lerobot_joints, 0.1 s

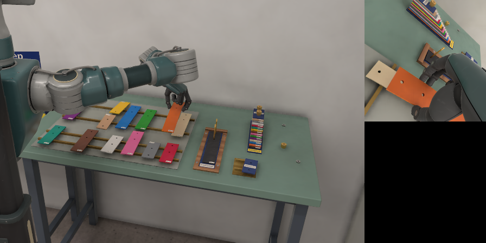R joints 103 63 -116 92 -114 98 -51, 510 -452 88, -1 0 -100, -18 -98 1, 42, tips 15 17 125, 24 74 125, 6 75 125, -9 41 62, -21 39 56. Torso joints 683. Base. Camera -862 -474 768, 88 0 -48, 2 -100 4
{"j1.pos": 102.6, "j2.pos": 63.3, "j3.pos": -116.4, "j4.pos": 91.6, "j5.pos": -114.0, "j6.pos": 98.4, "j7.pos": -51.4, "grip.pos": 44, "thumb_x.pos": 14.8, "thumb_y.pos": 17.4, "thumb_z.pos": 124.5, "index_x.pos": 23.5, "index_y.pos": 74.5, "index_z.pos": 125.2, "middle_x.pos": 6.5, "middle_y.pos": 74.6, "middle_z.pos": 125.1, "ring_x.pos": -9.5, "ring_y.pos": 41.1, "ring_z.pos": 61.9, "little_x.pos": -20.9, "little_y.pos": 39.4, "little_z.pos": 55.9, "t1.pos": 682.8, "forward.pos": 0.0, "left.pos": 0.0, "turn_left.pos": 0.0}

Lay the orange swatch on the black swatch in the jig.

{"j1.pos": 105.5, "j2.pos": 71.9, "j3.pos": -116.6, "j4.pos": 96.9, "j5.pos": -117.0, "j6.pos": 99.8, "j7.pos": -55.4, "grip.pos": 29, "thumb_x.pos": 14.9, "thumb_y.pos": 22.2, "thumb_z.pos": 123.6, "index_x.pos": 23.1, "index_y.pos": 72.4, "index_z.pos": 124.6, "middle_x.pos": 6.5, "middle_y.pos": 72.9, "middle_z.pos": 124.6, "ring_x.pos": -9.6, "ring_y.pos": 40.8, "ring_z.pos": 62.2, "little_x.pos": -21.0, "little_y.pos": 39.4, "little_z.pos": 56.1, "t1.pos": 682.7, "forward.pos": 0.0, "left.pos": -0.2, "turn_left.pos": 0.0}
